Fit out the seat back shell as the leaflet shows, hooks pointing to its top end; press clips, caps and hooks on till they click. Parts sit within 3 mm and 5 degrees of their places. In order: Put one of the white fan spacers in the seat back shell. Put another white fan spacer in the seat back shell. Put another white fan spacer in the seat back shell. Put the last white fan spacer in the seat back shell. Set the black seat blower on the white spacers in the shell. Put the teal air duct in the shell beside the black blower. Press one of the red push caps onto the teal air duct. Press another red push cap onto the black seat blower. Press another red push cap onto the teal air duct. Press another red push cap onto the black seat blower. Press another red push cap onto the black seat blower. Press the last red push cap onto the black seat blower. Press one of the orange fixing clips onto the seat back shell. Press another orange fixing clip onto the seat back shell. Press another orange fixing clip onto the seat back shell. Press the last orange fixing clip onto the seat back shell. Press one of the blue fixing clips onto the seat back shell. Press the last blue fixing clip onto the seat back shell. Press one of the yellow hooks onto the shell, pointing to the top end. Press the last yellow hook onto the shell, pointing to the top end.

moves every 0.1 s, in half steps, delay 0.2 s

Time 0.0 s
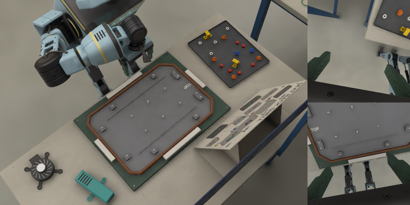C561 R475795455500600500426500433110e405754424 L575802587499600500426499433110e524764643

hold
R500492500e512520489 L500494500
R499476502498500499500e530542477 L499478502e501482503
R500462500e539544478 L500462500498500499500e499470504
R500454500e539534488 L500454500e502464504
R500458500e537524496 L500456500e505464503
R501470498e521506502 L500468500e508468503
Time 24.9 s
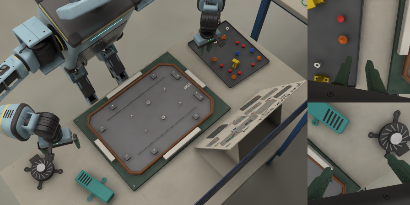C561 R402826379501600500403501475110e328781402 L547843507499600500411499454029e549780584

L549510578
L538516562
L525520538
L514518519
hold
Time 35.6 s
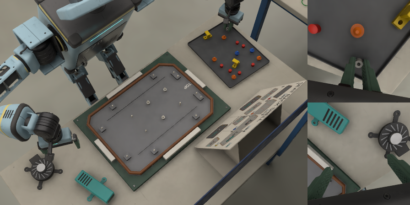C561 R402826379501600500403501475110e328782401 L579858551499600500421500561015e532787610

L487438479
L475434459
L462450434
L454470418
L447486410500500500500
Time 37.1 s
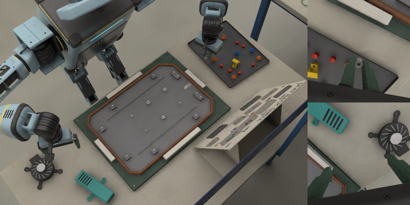C561 R402826379500600500403501475110e328782401 L546842495499600501420499561015e552778573

L445500406e502484393
L445498406e495490393
L445500406e487496393
L447500407e481498396
L447500410e475498401
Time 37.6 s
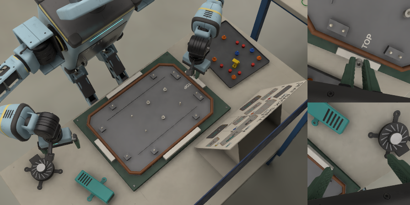C561 R402826379501600500403501475110e328782401 L531842469499600501420499561015e554775545

L449500415
L453500423
L465502441
L478502461
L489502481
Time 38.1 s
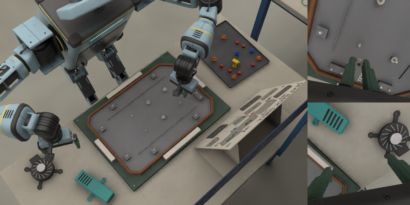C561 R402826379501600500403501475110e328782401 L519842448499600501420499561015e547775519

hold
hold
hold
hold
L502512501
L502524501
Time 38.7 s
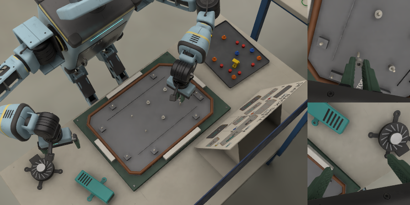C561 R402826379501600500403501475110e328782401 L516843443499600500420499561015e544776513

L502528501
L500526500
L500522500e500504500
L500516500
L501516498
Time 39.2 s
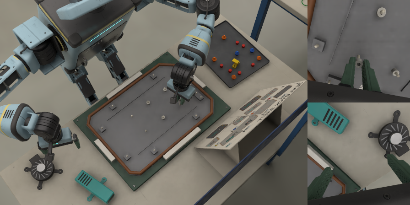C561 R402826379501600500403501475110e328782401 L516849443499600501420499561015e545779513

L500522500
L500522500
L500520500
L498514499
hold
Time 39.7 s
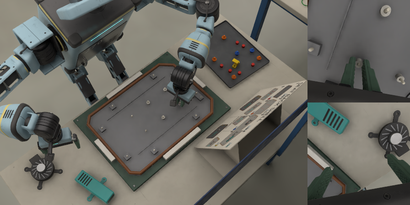C561 R402826379501600500403501475110e328782401 L516854443499600500420499561015e544781513

L500500500
hold
L500500500500500500513
hold
hold
hold
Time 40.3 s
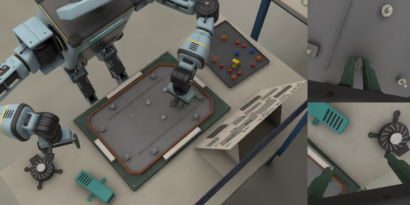C561 R402826379501600500403501475110e328782401 L516855443499600500420499561023e544782512

R498502499500500500460 L500496500
R489508498500504500460 L500476500
R476516493500508500460 L502454504
R458528487500514500465 L512444525
R441540480500520500500 L528444552e524464554
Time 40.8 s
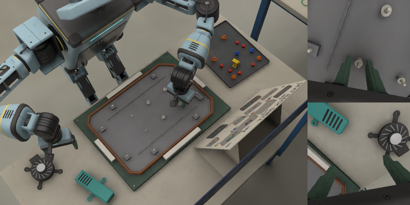C561 R401826378501600500403501476087e327782402 L516853443499600500420499561028e544781513

R431548478500522500500 L539452572e529468575
R425550476500522500500 L545464583e531482590
R427548475499522502500 L549474588e529488601
R435546478499520502500 L550480591e521490601
R452532485500516500500 L550480591
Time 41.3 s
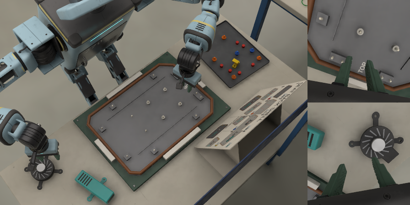C561 R385837373501600500400501493052e317784411 L523840457500600500420500561028e551774529

R469520489500510500500 L551478592
R484512494 L550482594
R496504499500502500500 L550480591
L550480591e489504603
Re498506499 L550480591501500498500e484504600
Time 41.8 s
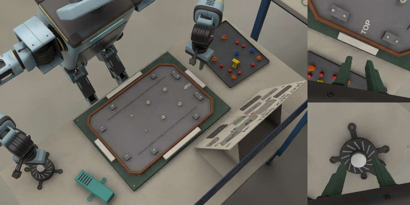C561 R374845369500600500400500506052e312784417 L536834479499600500420500561028e554773557

L550480594e476512597
L549480593e470518591
L548480587e470518581
L543484577e470518567
L533486558e476512547
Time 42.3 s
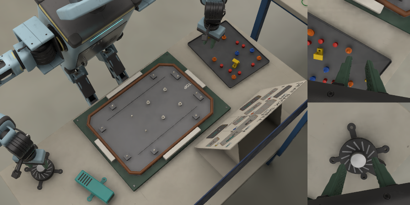C561 R374845369501600500400500506052e312784417 L550828506500600500421500561028e549776584

L520490538
L509496518
hold
hold
hold
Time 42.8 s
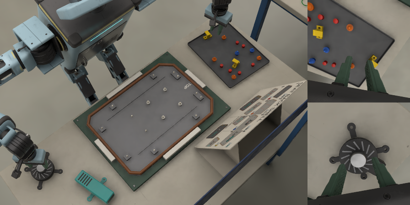C561 R374845369500600500400500506052e312784417 L558825520500600500421500561028e543779596

R500516500
R502530501
R502536501499502502500
R500532500497502501460
R500520500498500499460
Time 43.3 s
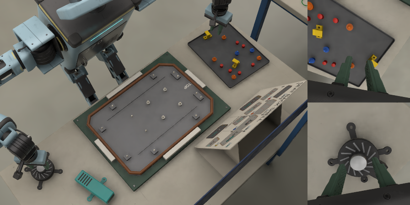C561 R374849370500600500400500507052e313784417 L558825520500600500421500561028e543779596

R500510500500500500460
R500504500500500500465
L501500498
hold
hold
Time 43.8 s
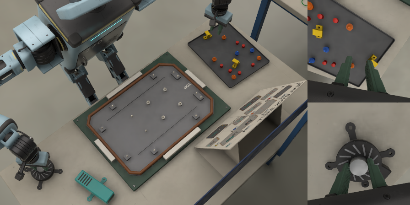C561 R374853369500600499400500507034e313784416 L558825520500600500421500561028e543779595

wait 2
R500490500
R500476500
R500456500
R503442502
R515430510500494500500
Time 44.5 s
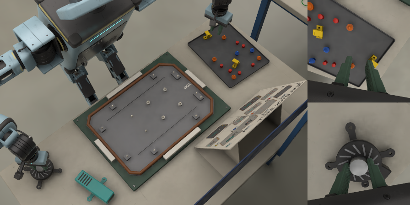C561 R374849369500600499400500507034e313784417 L558825520500600500421500561028e543779595

R533426519502488501500
R559446534502478501500
R581472547500468500500
R591490554500464500500
R593498555500464500500
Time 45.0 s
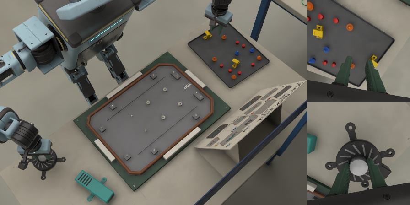C561 R384833375500600500400500495034e315783414 L558825520500600500421500561028e543779595

R593500555500464500500
R591500554500464500500e568498445
R591500554501466498500e573488448
R593498555501466498500e584490450
R593498555500464500500e595494451
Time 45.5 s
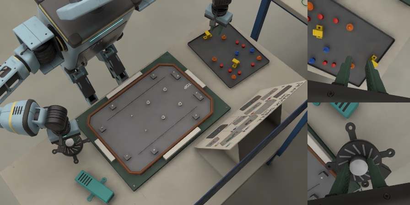C561 R408833390500600499408500462034e329783401 L558825520500600500421500561028e543779595

R593500555500464500500e599494456
R591500554500464500500e602496462
R593498555501464498500e607494470
R593500555502466501500e612498476
R591500554500466500500e613494486
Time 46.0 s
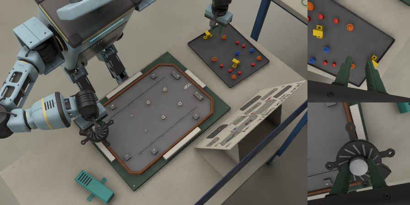C561 R433833405500600500425500433034e355781388 L558825520500600500421500561028e543779595

R591500554500464500500
R593498552500464500500
R593500555500464500500
R593500555501466498500
R593498555501466498500e605496527
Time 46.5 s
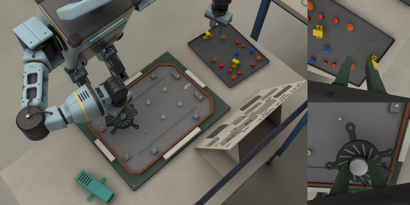C561 R459833420499600500451500413034e386780385 L558825520500600500421500561028e543779595

R594498553500464500500e600490533
R591498554498464499500
R591500554499466497500
R586504551501474498500
R578506545500484500500
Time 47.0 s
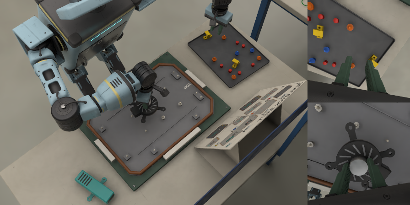C561 R484833436500600500482500402034e415779393 L558825520500600500421500561028e543779595

R555514532498492499500
R531518518
R511512505
R503504499
hold
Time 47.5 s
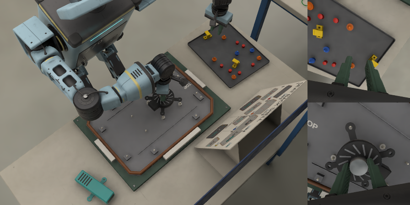C561 R499836445500600500493500400034e432781404 L558825520500600500421500561028e543779595

hold
R501512503
R502524504503500499500
R502528504
R500524500
R499520502
